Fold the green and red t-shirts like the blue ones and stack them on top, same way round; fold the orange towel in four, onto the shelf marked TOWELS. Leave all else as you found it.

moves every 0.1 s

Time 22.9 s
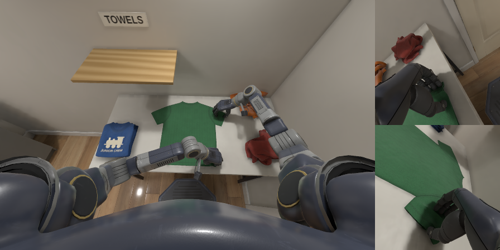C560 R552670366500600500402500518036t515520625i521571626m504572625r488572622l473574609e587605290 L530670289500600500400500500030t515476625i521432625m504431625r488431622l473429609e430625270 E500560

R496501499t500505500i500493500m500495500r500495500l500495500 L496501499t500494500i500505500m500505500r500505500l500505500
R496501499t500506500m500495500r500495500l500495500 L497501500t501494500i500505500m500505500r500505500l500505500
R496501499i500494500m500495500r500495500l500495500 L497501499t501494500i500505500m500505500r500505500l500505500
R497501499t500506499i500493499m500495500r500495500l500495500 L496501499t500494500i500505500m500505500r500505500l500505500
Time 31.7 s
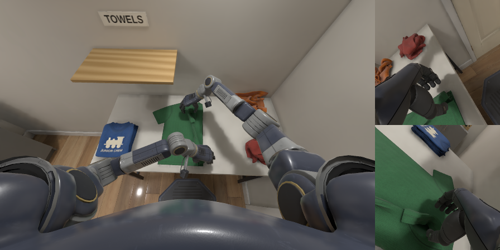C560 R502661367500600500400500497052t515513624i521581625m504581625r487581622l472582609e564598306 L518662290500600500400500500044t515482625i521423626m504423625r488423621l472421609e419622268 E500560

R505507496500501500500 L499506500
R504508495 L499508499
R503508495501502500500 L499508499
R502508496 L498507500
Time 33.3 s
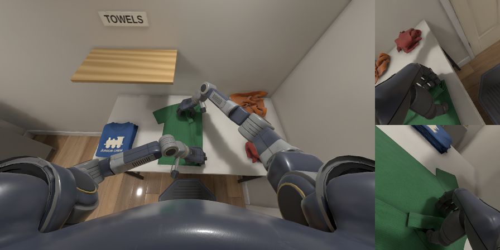C560 R496668365500600500400500500054t515512624i521581625m504581625r487582622l472584609e561602304 L508668290500600501400500500044t515482625i521423626m504423625r488423621l472421609e410618266 E500560

R491499499 L489499499
R491499499 L489499499
R492499499 L490500499e493496496
R491499499 L489500500
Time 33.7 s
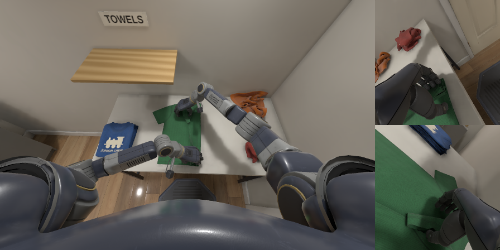C560 R492668365501600500400501500054t515512624i521581625m504581625r487582622l472584609e558601305 L503668290500600500400500500044t515482625i521423626m504423625r488423621l472421609e406616265 E500560

R492499499 L489500500
R492500499 L490500500
R492500499 L491500499
R492499499 L491500499
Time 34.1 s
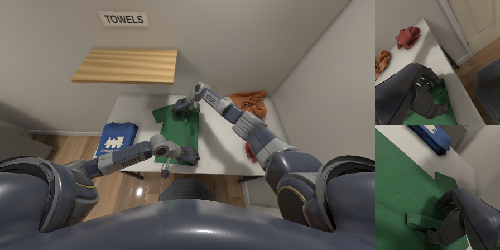C560 R488668365500600500400500500054t515512624i521581625m504581625r487582622l472584609e556600306 L499668290500600500400500500044t515482625i521423626m504423625r488423621l472421609e402613264 E500560

R493499499 L491499499
R493498499 L492498499
R493496499 L493497499
R493494498 L493495499
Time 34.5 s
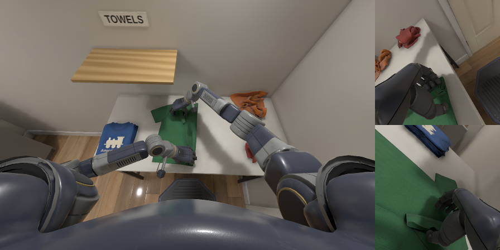C560 R485668365501600500400501500054t515512624i521581625m504581625r487582622l472584609e553600306 L495667290500600500400500500044t515482625i521423626m504423625r488423621l472421609e398611263 E500560

R494493499 L494493499
R495492499 L495493499
R496493499 L496494500
R497495499 L498495500
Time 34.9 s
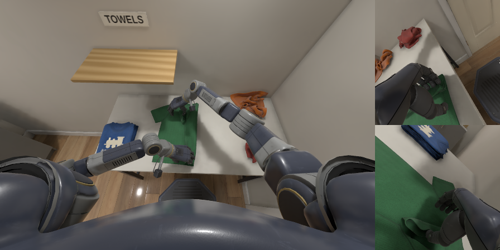C560 R483665365500600500400500500054t515512624i521581625m504581625r487582622l472584609e552599307 L493665290500600500400500500044t515482625i521423626m504423625r488423621l472421609e396609263 E500560

R499497499 L499497499
R500498498
hold
hold
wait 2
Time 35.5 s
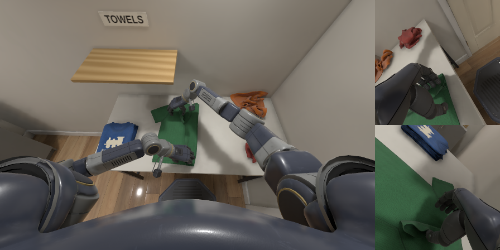C560 R482664365500600500400500500054t515512624i521581625m504581625r487582622l472584609e552599307 L493664290500600500400500500044t515482625i521423626m504423625r488423621l472421609e396608263 E500560

hold
R502499499
hold
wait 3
R503500499
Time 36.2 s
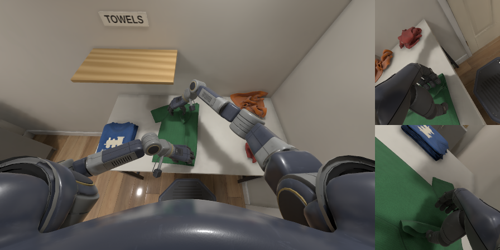C560 R483664365500600500400500500054t515512624i521581625m504581625r487582622l472584609e553599307 L493664290500600500400500500044t515482625i521423626m504423625r488423621l472421609e396608263 E500560

R506500499 L501500499
R509500498 L502500500
R511500498e508499500 L503500500
R509502499 L503500499
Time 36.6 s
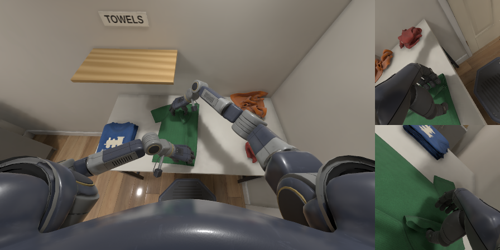C560 R486665365500600500400500500054t515512624i521581625m504581625r487582622l472584609e555599307 L493665291500600500400500500044t515482625i521423626m504423625r488423621l472421609e396609263 E500560

R507502500 L503500499
R504504499
R503506499 L501500500
R502506498
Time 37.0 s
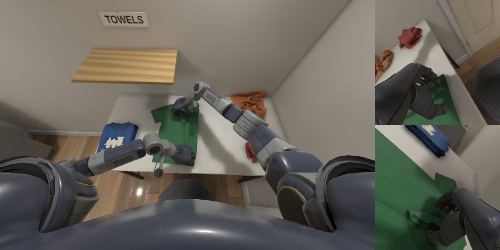C560 R488667365500600500400500500054t515512624i521581625m504581625r487582622l472584609e556600306 L494665291500600500400500500044t515482625i521423626m504423625r488423621l472421609e397609263 E500560

R501504498 L501500499
hold
hold
hold
R500499499t500506500i500495500m500495500r500495500l500494500 L501500499t500495500i500506500m500504501r500505500l500506500
